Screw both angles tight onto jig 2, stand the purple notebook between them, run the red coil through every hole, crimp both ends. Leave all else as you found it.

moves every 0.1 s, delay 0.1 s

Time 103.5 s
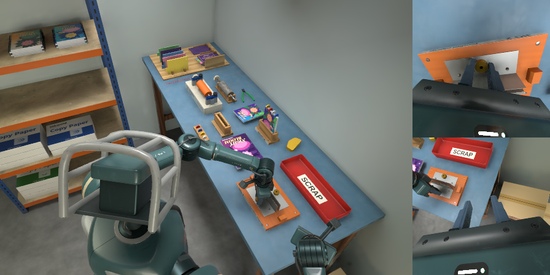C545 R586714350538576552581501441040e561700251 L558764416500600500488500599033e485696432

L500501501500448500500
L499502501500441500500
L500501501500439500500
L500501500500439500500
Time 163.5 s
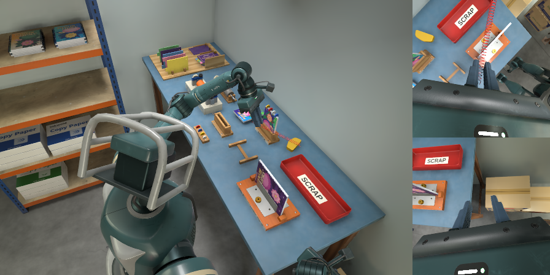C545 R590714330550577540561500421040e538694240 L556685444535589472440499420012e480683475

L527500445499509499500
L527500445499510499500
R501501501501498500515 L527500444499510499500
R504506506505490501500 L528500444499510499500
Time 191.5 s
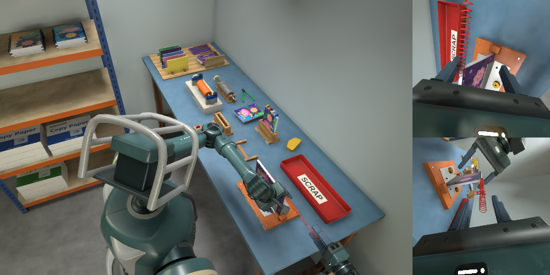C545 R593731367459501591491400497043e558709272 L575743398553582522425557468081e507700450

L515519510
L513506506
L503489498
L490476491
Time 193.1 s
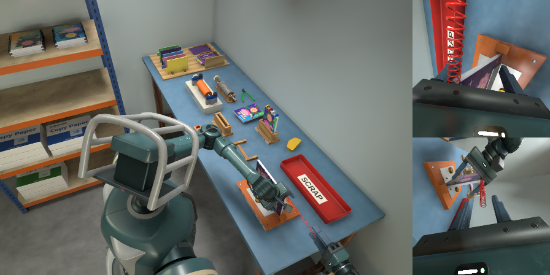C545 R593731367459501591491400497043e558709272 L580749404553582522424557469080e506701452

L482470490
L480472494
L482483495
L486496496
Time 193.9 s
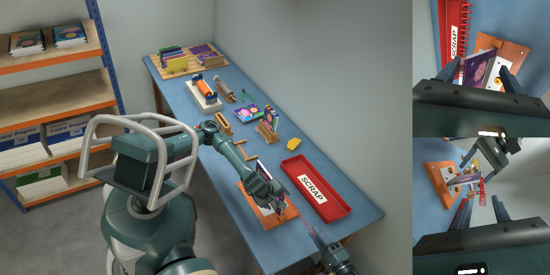C545 R593731367459501591491400497043e558709272 L574743402553582522424558469081e504700454

L516520511
L513506506
L502489498
L490476491
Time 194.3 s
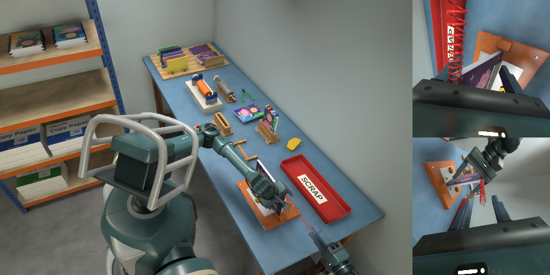C545 R593731367459501591491400497043e558709272 L579749405553582522424557469080e504701453

L483470489
L482472490
L483483492
L487496494
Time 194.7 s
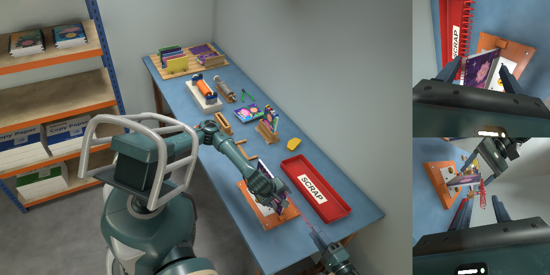C545 R593731367459501591491400497043e558709272 L572738401553582522424558469080e505697454

L498512502
L510524510
L516532514
L517531513
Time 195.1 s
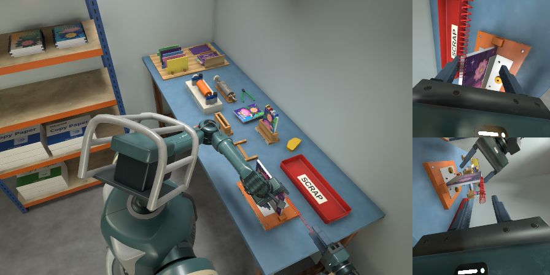C545 R593731367459501591491400497043e558709272 L573743403553582522424558469081e504700455

L516520511
L513506506
L502489499
L491476491
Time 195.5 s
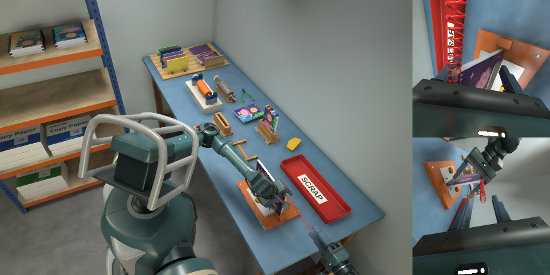C545 R593731367459501591491400497043e558709272 L579749406553582522424557469080e504701454

L484470487
L483472486
L484482489
L487495493
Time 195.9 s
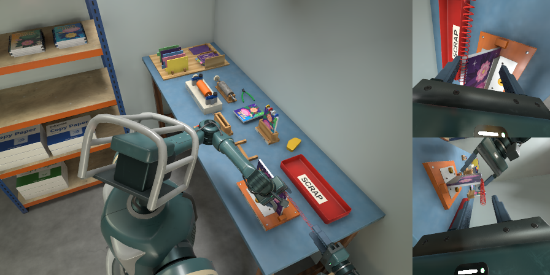C545 R593731367459501591491400497043e558709272 L572738401553582522424558469080e505696454

L498512502
L510525510
L516532514
L516530514
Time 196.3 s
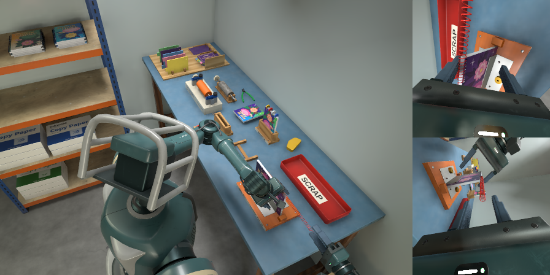C545 R593731367459501591491400497043e558709272 L573743403553582522424558469081e504700454

L516520511
L513506507
L503489499
L490476491
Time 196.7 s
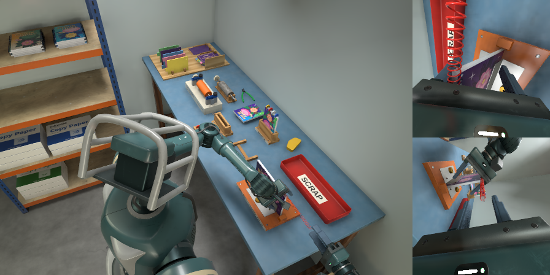C545 R593731367459501591491400497043e558709272 L579749406553582522424557469080e504701454

L484470486
L483472486
L484483489
L486496494
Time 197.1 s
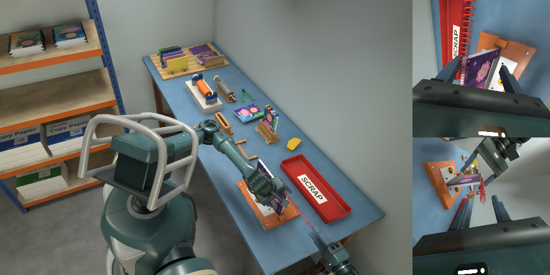C545 R593731367459501591491400497043e558709272 L572738401553582522424558469080e505696454

L498512502
L510524510
L516532514
L517531514
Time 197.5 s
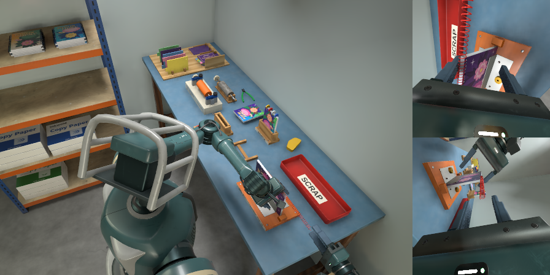C545 R593731367459501591491400497043e558709272 L573743403553582522424558469081e504700455

L516520511
L513506507
L503489499
L492478492
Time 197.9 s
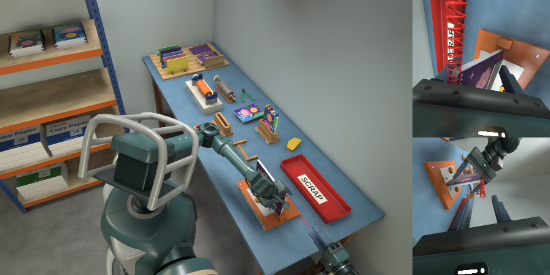C545 R593731367459501591491400497043e558709272 L579749407553582522424557469080e504701454

L491483492
L496494497
hold
L500500500
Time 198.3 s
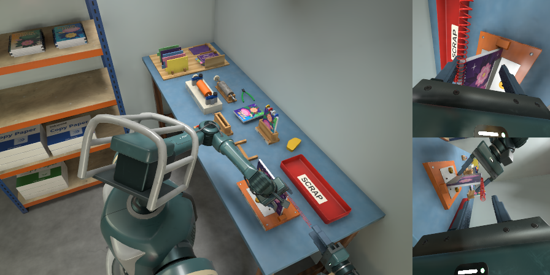C545 R593731367459501591491400497043e558709272 L576744404553582522424557469080e504699454

L499498499
L493487494
L487478490
L484483489
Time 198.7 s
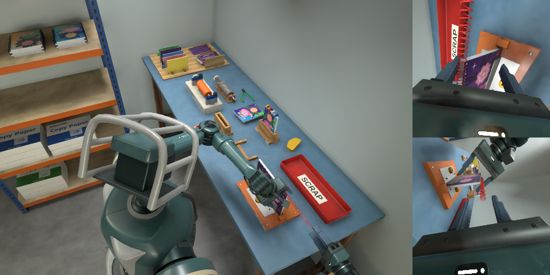C545 R593731367459501591491400497043e558709272 L574740403553582522424558469080e505697454

L486496493
L498512502
L510524510
L516532514
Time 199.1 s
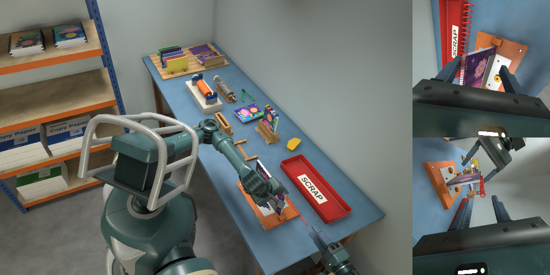C545 R593731366459501591491400497043e558709272 L571740401553582522425558469081e504698454

L517531514
L516520511
L513506507
L502489499
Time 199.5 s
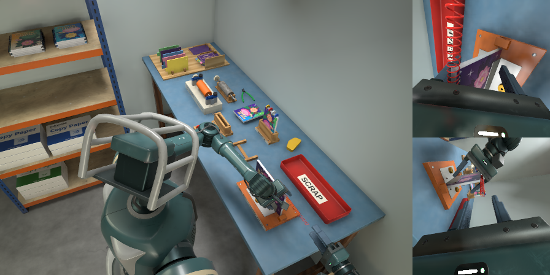C545 R593731367459501591491400497043e558709272 L578750406553582522424557469080e504702454

L490476491
L484470486
L483472487
L484483489
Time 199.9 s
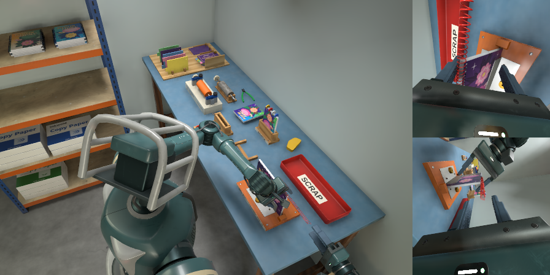C545 R593731367459501591491400497043e558709272 L574740402553582522424558469080e505697454

L487496493
L498512502
L510524510
L516532514
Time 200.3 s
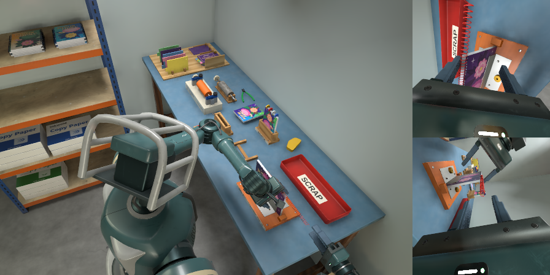C545 R593731366459501591491400497043e558709272 L571740401553582522425558469081e504698454

L516531514
L516520511
L513506507
L503489499
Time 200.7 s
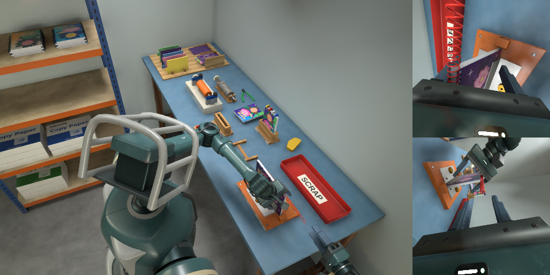C545 R593731367459501591491400497043e558709272 L578750406553582522424557469080e504701454

L491476491
L484470487
L483472487
L483483489
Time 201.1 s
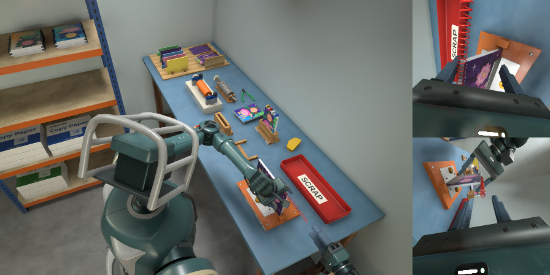C545 R593731367459501591491400497043e558709272 L574740403553582522424558469080e505697454

L486496493
L498512502
L511524510
L516532514
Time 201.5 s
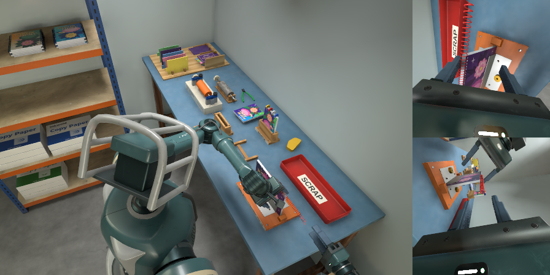C545 R593731366459501591491400497043e558709272 L571740401553582522425558469081e504698454

L516531514
L516520511
L513507507
L503489499
